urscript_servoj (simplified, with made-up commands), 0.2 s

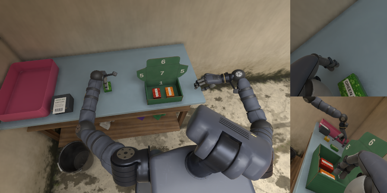R joints 37 42 -23 82 112 -80 -68, 539 -207 139, 5 49 -87, 9 86 50, 41, tips 15 19 125, 23 75 126, 6 75 126, -9 40 66, -21 39 59. L joints 49 45 -36 71 43 -65 21, 675 421 75, 0 0 -100, -99 -17 0, 96, tips 15 12 123, 24 -106 124, 6 -106 126, -10 -40 66, -21 -39 59. Torso joints 654. Base. Camera -15 152 972, 52 -1 -85, -5 -100 -2
right: servoj([0.6478, 0.7382, -0.4013, 1.4373, 1.9492, -1.4021, -1.1944])
right: rq_move(145)
right: set_thumb([0.015, 0.019, 0.125])
right: set_index([0.023, 0.075, 0.126])
right: set_middle([0.006, 0.075, 0.126])
right: set_ring([-0.009, 0.040, 0.066])
right: set_little([-0.021, 0.039, 0.059])
left: servoj([0.8552, 0.7840, -0.6212, 1.2318, 0.7577, -1.1300, 0.3609])
left: rq_move(0)
left: set_thumb([0.015, 0.012, 0.123])
left: set_index([0.024, -0.106, 0.124])
left: set_middle([0.006, -0.106, 0.126])
left: set_ring([-0.010, -0.040, 0.066])
left: set_little([-0.021, -0.039, 0.059])
set_torso([0.654])
set_base([0.000, 0.000, 0.0000])

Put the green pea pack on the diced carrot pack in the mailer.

left: servoj([0.8395, 0.7752, -0.6229, 1.2143, 0.7506, -1.1033, 0.3579])
left: set_middle([0.006, -0.107, 0.126])
set_base([0.000, 0.000, 0.0001])
